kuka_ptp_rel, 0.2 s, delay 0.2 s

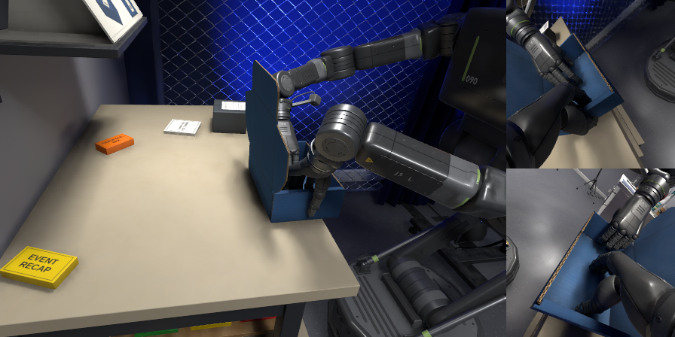R joints 72 18 -76 61 101 -64 -57, 543 -15 817, -2 1 -100, 1 100 1, 79, tips 14 -2 125, 21 91 126, 3 94 125, -12 95 121, -27 96 106. L joints 57 25 -43 73 72 -88 -57, 534 141 829, 1 15 -99, -3 99 15, 12, tips 16 -38 124, 21 -64 123, 4 -65 123, -13 -64 120, -28 -66 109. Torso joints 269. Base. Camera 780 647 1234, -19 -84 -50, -98 18 8

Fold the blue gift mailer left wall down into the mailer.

R: PTP_REL {A1 0.01, A2 -0.02, A3 0.01, A4 -0.05, A5 0.01, A6 -0.02, A7 -0.03}
R: GRIP(64.9)
L: PTP_REL {A1 0.02, A2 -0.02, A3 0.00, A4 -0.05, A5 0.00, A6 0.00, A7 -0.02}
L: GRIP(0.0)
